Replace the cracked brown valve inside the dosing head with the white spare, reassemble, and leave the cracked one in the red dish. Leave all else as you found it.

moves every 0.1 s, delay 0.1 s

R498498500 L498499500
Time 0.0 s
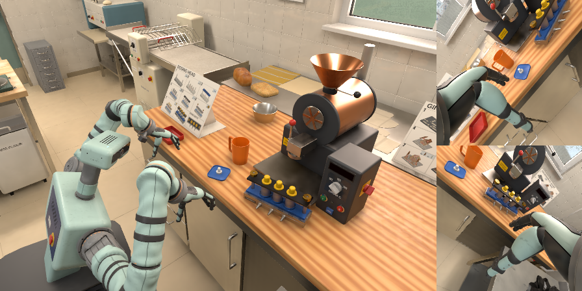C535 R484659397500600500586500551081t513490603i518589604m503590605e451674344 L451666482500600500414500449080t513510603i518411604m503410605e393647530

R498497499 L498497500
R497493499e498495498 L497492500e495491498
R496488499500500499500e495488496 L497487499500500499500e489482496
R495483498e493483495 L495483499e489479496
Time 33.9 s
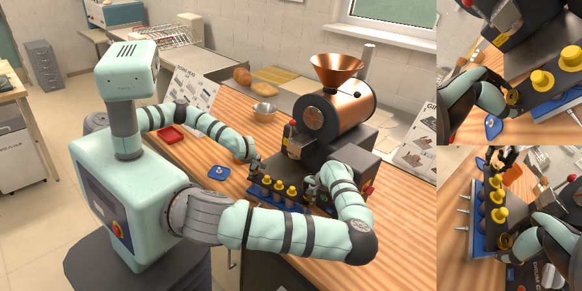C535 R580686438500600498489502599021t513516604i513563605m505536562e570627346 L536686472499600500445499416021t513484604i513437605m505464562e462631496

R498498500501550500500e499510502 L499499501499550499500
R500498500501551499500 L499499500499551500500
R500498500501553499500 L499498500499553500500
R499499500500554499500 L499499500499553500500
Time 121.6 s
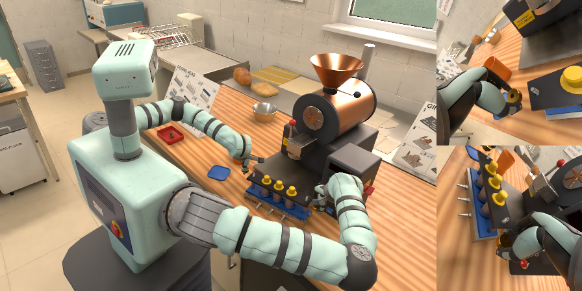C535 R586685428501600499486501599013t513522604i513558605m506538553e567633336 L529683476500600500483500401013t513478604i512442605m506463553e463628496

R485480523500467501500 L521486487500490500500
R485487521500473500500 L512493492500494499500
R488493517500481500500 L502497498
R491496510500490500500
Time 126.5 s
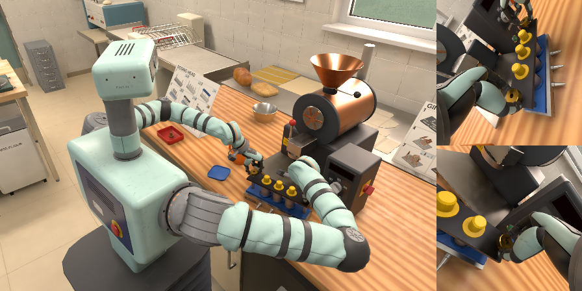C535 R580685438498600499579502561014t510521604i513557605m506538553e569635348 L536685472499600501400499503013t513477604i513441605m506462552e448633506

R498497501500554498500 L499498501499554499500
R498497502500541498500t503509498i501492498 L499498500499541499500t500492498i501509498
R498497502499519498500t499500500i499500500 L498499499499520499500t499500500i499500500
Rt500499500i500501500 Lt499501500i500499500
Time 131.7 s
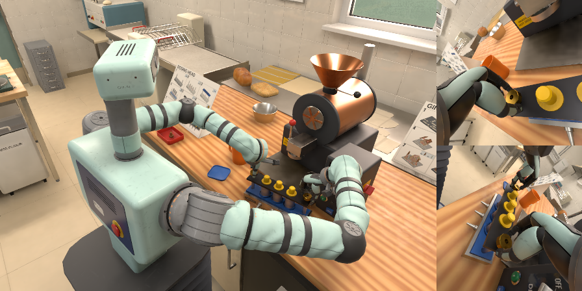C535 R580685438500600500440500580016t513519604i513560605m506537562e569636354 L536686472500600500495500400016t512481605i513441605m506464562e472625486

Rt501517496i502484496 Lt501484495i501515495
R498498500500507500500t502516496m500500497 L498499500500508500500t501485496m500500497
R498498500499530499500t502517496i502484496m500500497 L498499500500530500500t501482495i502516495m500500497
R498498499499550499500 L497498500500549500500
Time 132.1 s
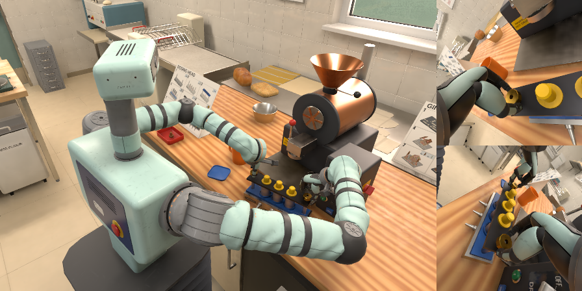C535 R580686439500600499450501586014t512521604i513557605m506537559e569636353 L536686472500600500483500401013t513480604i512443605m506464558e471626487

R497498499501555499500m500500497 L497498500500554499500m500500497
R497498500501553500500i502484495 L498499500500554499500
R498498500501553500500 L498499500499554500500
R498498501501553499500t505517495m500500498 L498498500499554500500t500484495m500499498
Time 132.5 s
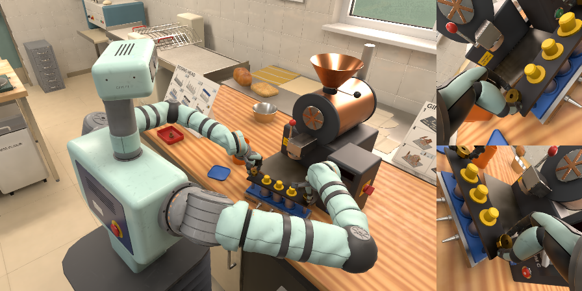C535 R580686438500600498528502596013t510521604i513558605m506537555e569630344 L536686472499600500417500444013t514478604i513442605m506464555e457632500

R498498501501553499500 L498498500499554499500
R498498501501554499500 L498499500499554499500
R498498501500554499500t505517495m500501499 L498498501499553499500
R498498501499554499500 L499498501499553500500
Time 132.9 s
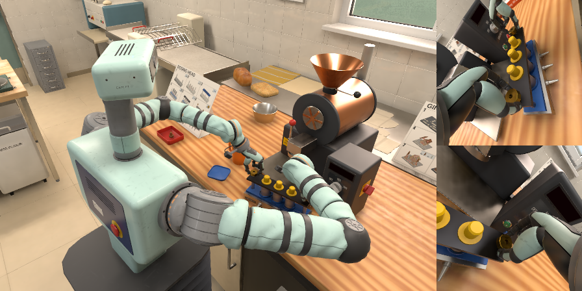C535 R580686438499600500589501545013t511521604i513557605m506537554e570633351 L536686472499600501403499523013t513477604i513441605m506463553e447632507

R498497502499543498500t503510498i501492498 L499498500499543499500t500492498i501510498
R498497502499521498500t500501500i500499500m500499500 L499498500498522499500t500499500i500501500
Rt500499500i500501500m500499501 Lt500501500i500499500
Rt500499500i500501500 L498498499500500500500t499501500i500499500
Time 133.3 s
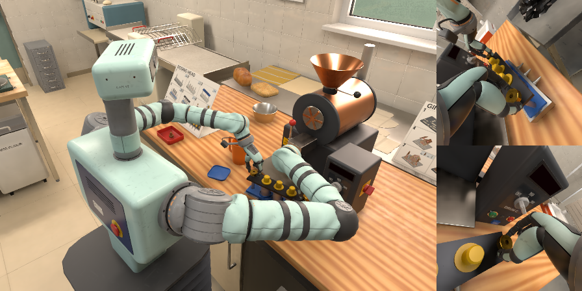C535 R580685438500600500600500497015t510520604i513558605m506537553e570633365 L536686472500600500425500566014t514479604i513440605m506463553e449635505

Rt500498500i500501500 Lt499502500i500499500
Rt500498500i500502500 Lt499503500i500498500
Rt501497500i501503500
hold
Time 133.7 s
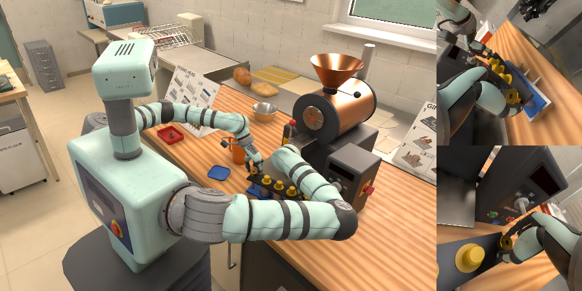C535 R580685439500600500600500497018t510518604i513561605m506537554e570633366 L536686472500600500425500566018t513481604i513438605m506463553e449635505

R499499500500490500500i500501500m500500504 L499499500500490500500t500502500m500501504
R499499500500470500500t501499500m500500505 L499499500500470500500t500502500m500500505
R498498499500455501500t501499500i499500500m500500505 L498498499500455500500m500500505
R498498498501450501500m499500505 L498498497500451500500m499500505e501494501
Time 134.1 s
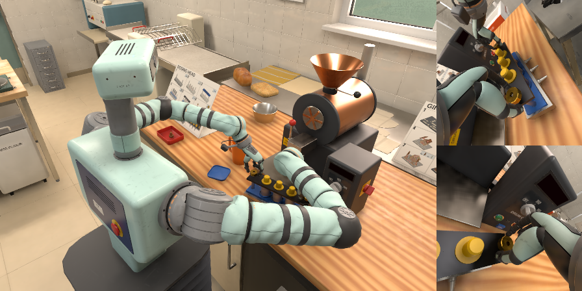C535 R580686439500600499596501527021t511516604i513562605m506536558e570634361 L536686473499600500408499540020t513483604i513437605m506463557e447633506

R499498498501449500500t501500500 L499498497500449500500m499500504
R500498499501447500500t501500500i500501500 L500498499500448499500
R500498500501447501500 L500498501501447499500
R500498500501447501500 L499499501501446500500
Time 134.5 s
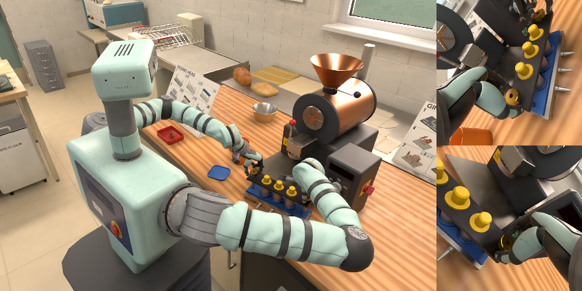C535 R579686438500600498548502588022t512515604i513563605m505536562e569632346 L536686472500600499407499464021t513484604i513437605m505463561e450631505

R501498500501447500500 L499499501501446501500m500500501
R500497500501446501500 L499499499501446501500
R499497501501443501500 L498498499501444501500t500501500
R498497501502453501500t500505500i500495500 L498498499501453501500t500496500i500505500
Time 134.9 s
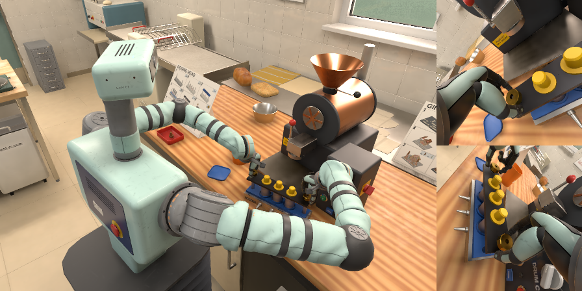C535 R580686438501600498469502595022t513515604i513563605m505536562e570632346 L536686472500600499464499407021t513484604i513437605m505463562e464629494

R497498501501476501500t500511500i500490500 L498497499501476501500t500490500i500511500
Rt500503500i500497500 Lt500497500i500504499
Rt501507498i501493498m500500499 L497498500t501492499i501508498m500500498
Rt501513496i501487496m501500497 Lt501485496i502513495m500500497
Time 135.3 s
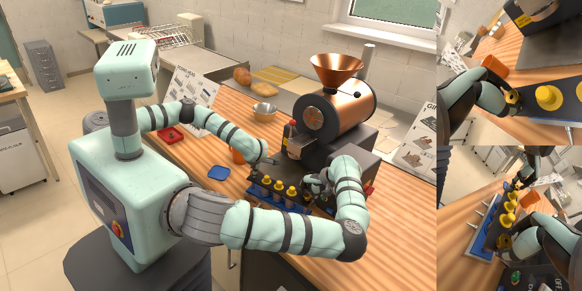C535 R580686439500600500440500580016t512520605i513559606m505536562e570635354 L536686472500600500495500400016t513481605i513441605m505463562e472625486

Rt502517495i502484495 Lt501483495i502515495
R498498500500512500500m500500497 L498498500500512500500t501482495i502516495m500500497
R498498499499535500500t502517496i502484496m500500497 L497498500500535500500
R498497499499550500500i502485496 L497498500500550499500m500500497
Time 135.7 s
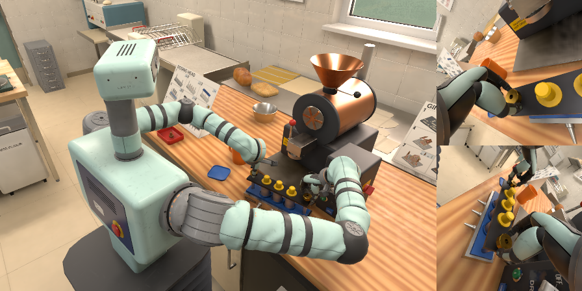C535 R580686439500600499453501588013t512521604i513557605m505536558e570635352 L536686472499600500480500402013t513479604i513443605m505463559e471626488

R497497500501553499500m500500497 L497498500500553499500
R497498500501552499500t503517495 L498498500500553500500
R497498500501552500500 L498499500500553500500m500500498e467503523
R497498500501553500500t505517495m500500498 L498498500499553499500
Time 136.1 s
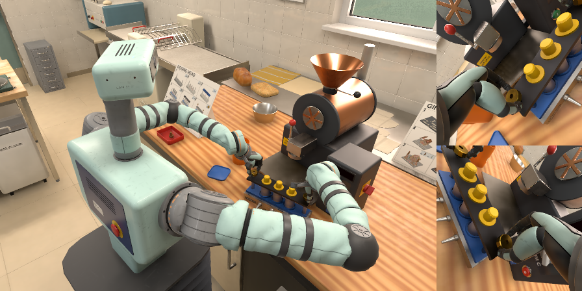C535 R580686438500600499530502595013t510522604i513557605m505537555e570628344 L536686472499600500416499446013t514479604i513442605m505463556e456633500

R498497501501554499500 L498498500499554499500
R498497501500554499500 L498498501499554499500m500500498
R498497502500554499500 L498498501499553500500
R498498502499553499500t506517495m500501499 L498498501499553500500
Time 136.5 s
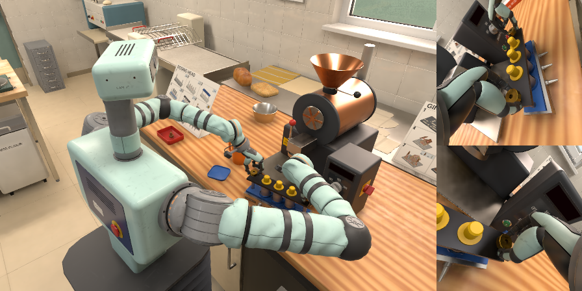C535 R580686438498600500590501543013t511521604i513557605m505537554e570631352 L536686472499600501403499524013t514478604i513441605m505463554e447631507

R498497502499541498500t503509498i501492498 L499498500498541499500t499493498i501509498
R498497502499519498500t500501500i500501500m500500501 L499498500498520499500t500501500i500501500m500500501
Rt500499500m500499501 Lt500501500i500499500
Rt501499500i500501500 Lt500501500i500499500
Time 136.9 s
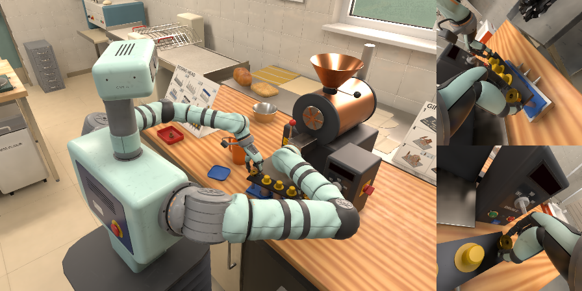C535 R580686438500600500600500497015t509520604i513559605m505537554e570632366 L536686472500600500425500566015t514479604i512440605m505463554e449635505

R499498500500489500500t501498500i500502500 L498499500500488500500t500502500i500498500
R499499500500468500500t501498500i500502500 L498499500500467500500t500502500i500498500
R499498499500454500500t501497500i501503500 L498498499500454500500t500502500e494485506
R499498498500449500500t501497500i501501500 L498498498500450500500e501498500
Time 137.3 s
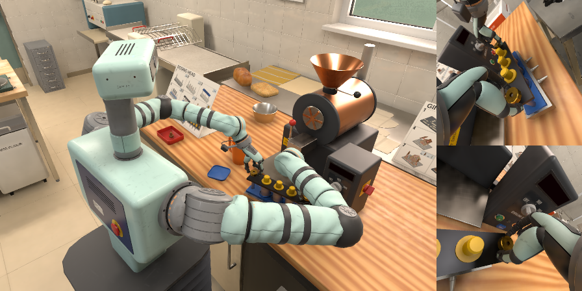C535 R580686439499600499596501529018t510518604i513561605m505536554e570633360 L536686472499600500408499538018t514481604i512438605m505463554e447632506

R499498498501448500500t501498500i500501500m500500504 L499498498500449499500
R499498499501448500500t501499500m500500505 L500498499501448499500
R500498500501447500500t501500500i499501500m500500505 L500498500501447500500
R500498500501447501500t501500500m500500505 L500498501501447500500t499502500m500500504
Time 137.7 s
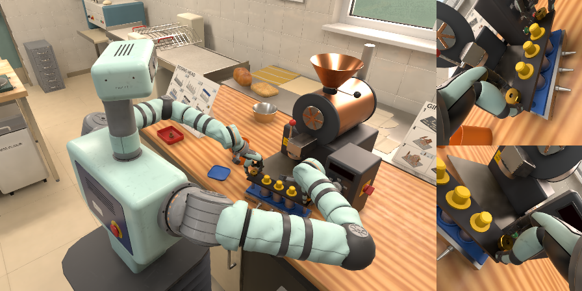C535 R579686438500600498547502588021t511516604i513562605m505536558e570630346 L536686472500600499408499462019t514482604i512437605m505463554e450631505

R500498501501449501500 L499498501501448500500m500500505
R500497501501448501500 L498499500501447501500t499502500m500500505
R499497500501444501500 L498499499501445501500m500500504
R498497500501453501500t501505500i500495500 L498498499502454501500t500495500i501505500m500500504
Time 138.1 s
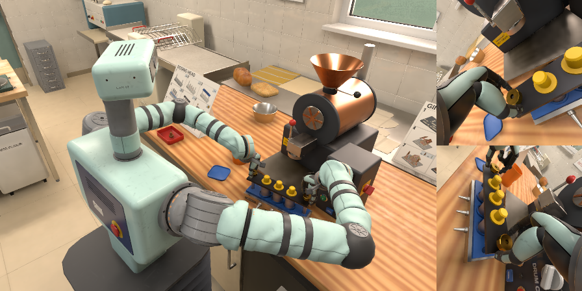C535 R580686438501600499469501595021t512516604i513563605m505536562e570631347 L536686472500600499464499407020t513484604i512437605m505463559e464629495

R497497501501476501500t501510500i500490500 L499497499501476501500t500490500i501510500
R497498501t501504500i500497500 Lt500497500i500503500m500500501
Rt501508498i501492498m500500498 Lt501492498i501507498m500500498
Rt501514496i502486496m500500497 Lt502486496i502513496m500500497
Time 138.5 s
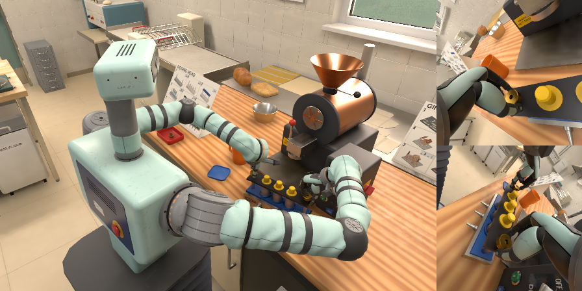C535 R580686439500600500440500580016t513519605i513559606m505536562e570634354 L536686472500600500495500400016t512481605i513441606m505464562e472626486

Rt502517495i502485495 Lt502484496i502515496
R498498500500511500500t502518495i502484495m500500497 L498498500500512500500t501482495i501516495m500500497
R498498499499535499500m500500497 L497498500500535500500
R498498499499551499500 L497498500500550500500m500500497
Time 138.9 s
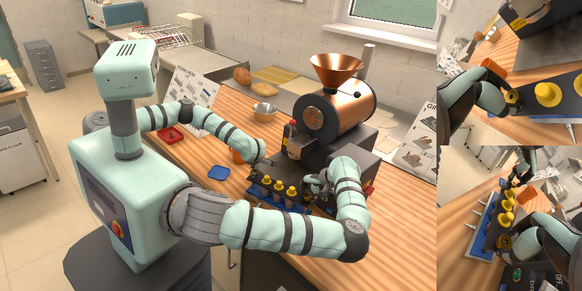C535 R580686439500600499453501588013t512521604i513557605m506536558e570634353 L536686472500600500480499402013t513479604i513443605m505463559e471626488

R497498500501553499500m500500497 L497498500500553499500
R497498500501551500500 L498498500500552499500e466508526
R497498500501550500500 L498498500500552500500i503516495m500500498
R498498500501551499500t504517495m500501498 L498498500499552500500
